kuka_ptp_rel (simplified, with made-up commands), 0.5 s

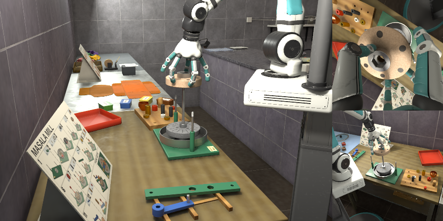R joints -34 -6 133 -18 48 -55, 402 163 1138, 21 -14 -97, -17 97 -18, 94, tips 0 -55 147, 89 -29 145, 32 45 147, -32 46 147, -89 -29 146. Torso joints 777. Base. Camera 12 1288 1375, 37 -88 -30, -93 -38 -1

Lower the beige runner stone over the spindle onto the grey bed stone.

PTP_REL {A1 -0.30, A2 5.73, A3 1.84, A4 -3.33, A5 -5.71, A6 5.13}
GRIP(79.5)
